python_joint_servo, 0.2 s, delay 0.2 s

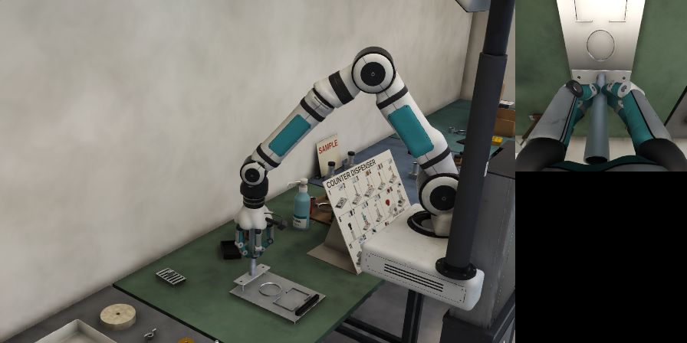R joints -27 28 113 -2 39 -8, 496 215 114, 1 -2 -100, 81 59 0, 16, tips 0 -16 147, 14 -5 146, 9 12 147, -9 14 148, -17 -6 148. Torso joints 716. Base. Camera -383 1390 943, 55 -75 -37, -80 -60 3
arm.servo_j([-0.466, 0.493, 1.970, -0.027, 0.679, -0.147])
arm.gripper.move(0.016)
arm.move_thumb(0.000, -0.016, 0.147)
arm.move_index(0.014, -0.005, 0.146)
arm.move_middle(0.009, 0.012, 0.147)
arm.move_ring(-0.009, 0.014, 0.148)
arm.move_little(-0.017, -0.006, 0.148)
torso.move(0.716)
base.move(0.000, 0.000, 0.000)

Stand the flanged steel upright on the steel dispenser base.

arm.servo_j([-0.475, 0.494, 1.990, -0.041, 0.656, -0.127])
arm.gripper.move(0.001)
arm.move_thumb(0.000, -0.005, 0.140)
arm.move_index(0.000, 0.000, 0.137)
arm.move_middle(-0.002, 0.000, 0.138)
arm.move_ring(0.001, -0.002, 0.137)
arm.move_little(0.001, 0.001, 0.137)
